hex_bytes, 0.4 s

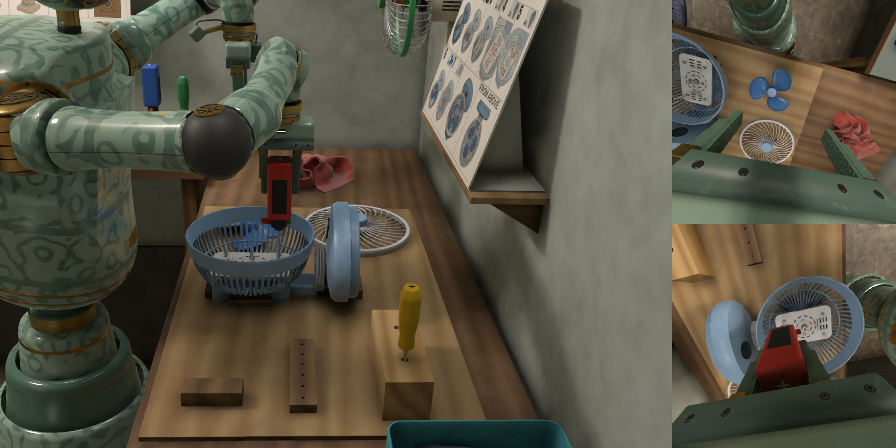R -81 461 1122, -1 100 0, -100 -1 -7, 42. L -184 390 1421, 0 100 0, -6 0 100, 110. Base. Camera 700, 2 43 90, 100 -4 0

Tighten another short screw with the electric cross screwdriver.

7F27FE78D7F680362DB64800800800800800800000800800800
